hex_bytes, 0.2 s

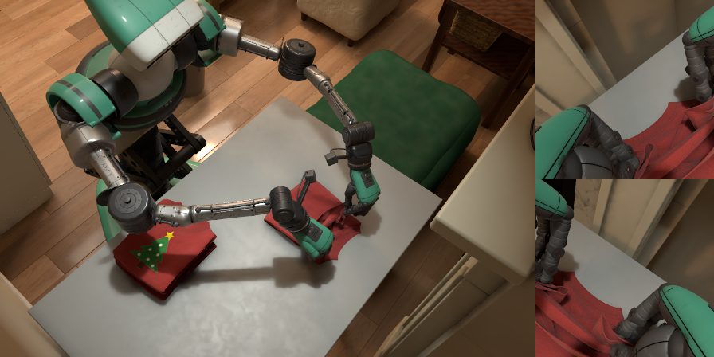R 182 1115 565, 3 97 26, 86 11 -50, 0, tips 16 39 124, 22 53 126, 4 53 124, -13 46 122, -27 49 109. L 274 1115 660, -25 97 -6, -59 -10 80, 0, tips 14 -46 123, 22 -50 125, 2 -52 126, -12 -47 122, -27 -49 109. Base. Camera 1952, 4 83 56, 100 -5 0

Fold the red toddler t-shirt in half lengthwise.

7F082D82B8178057F2FFF8008008008008008008008008008008008008008008007EE7E282E7E78187EDFFF800800800800800800800800800800800800800800800800800800
